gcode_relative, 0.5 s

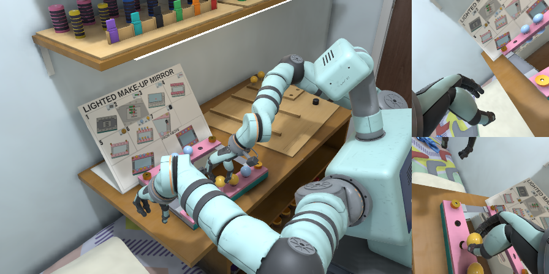R 447 191 91, 0 0 -100, 91 42 0, 23, tips 14 21 105, 18 57 105, 4 57 105. L 467 427 136, 0 -1 -100, -100 -8 1, 42, tips 12 -12 104, 18 -66 105, 3 -67 105. Base. Camera -12 802 754, 53 -64 -56, -79 -61 -5

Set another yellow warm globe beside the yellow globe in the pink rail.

T1 G91 G1 X0.3 Y1.4 Z-24.2 A0.0 B0.0 C0.0 S7.5
T2 G91 G1 X0.0 Y0.0 Z0.0 A0.0 B0.0 C0.0 S41.6
